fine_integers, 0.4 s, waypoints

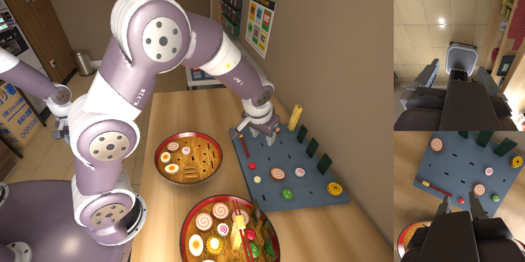R 340 -567 159, 28 -31 -91, -68 -73 4, 45. L 341 77 78, 0 0 -100, 0 -100 0, 94. Base. Camera -128 -409 594, 74 9 -67, 9 -100 -3
34046,-56725,15944,27009,-10535,5578,4538,34129,7748,7807,31415,-7,-8,9400,0,0,0

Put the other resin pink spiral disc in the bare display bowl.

35160,-61868,13766,23406,-15940,4984,4538,34122,7746,7806,31407,-7,-2,9400,-2,-1,2
